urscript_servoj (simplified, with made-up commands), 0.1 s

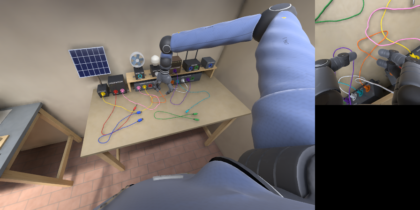R joints 105 42 -114 108 -71 5 111, 748 -230 964, 4 4 -100, 72 69 5, 54, tips 0 -40 167, 15 36 166, -15 37 166. Torso joints 734. Base. Head -15 49. Camera 133 -25 1546, 63 -17 -76, -26 -97 0
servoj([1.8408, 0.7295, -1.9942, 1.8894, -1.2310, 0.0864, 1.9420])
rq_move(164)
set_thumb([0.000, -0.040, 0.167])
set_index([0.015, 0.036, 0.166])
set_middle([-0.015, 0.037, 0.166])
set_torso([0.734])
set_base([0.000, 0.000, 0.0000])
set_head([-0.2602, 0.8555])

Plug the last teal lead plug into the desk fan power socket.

servoj([1.8607, 0.7753, -2.0201, 1.9420, -1.2163, 0.0701, 1.7129])
rq_move(194)
set_thumb([0.000, -0.031, 0.159])
set_index([0.015, 0.027, 0.160])
set_middle([-0.015, 0.027, 0.160])
set_base([0.000, 0.000, 0.0004])
